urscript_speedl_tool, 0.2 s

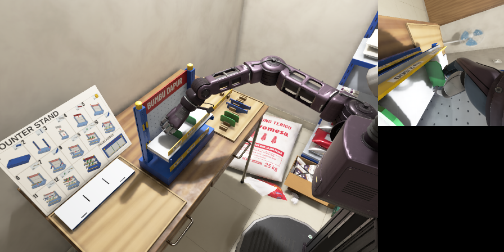R -68 698 660, -47 85 24, -45 1 -90, 14, tips 13 26 105, 18 53 105, 3 53 105, -11 53 102, -24 54 92. Base. Camera 873, 0 72 70, 100 0 0

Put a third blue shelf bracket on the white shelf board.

speedl(in_tool([-0.004, -0.001, -0.006, 0.00, 0.00, 0.00]), a=5)
rq_move(210)
set_thumb([0.000, 0.000, 0.000])
set_index([0.000, 0.000, 0.000])
set_middle([0.000, 0.000, 0.000])
set_ring([0.000, 0.000, 0.000])
set_little([0.000, 0.000, 0.000])
set_base([0.000, 0.000, 0.00])
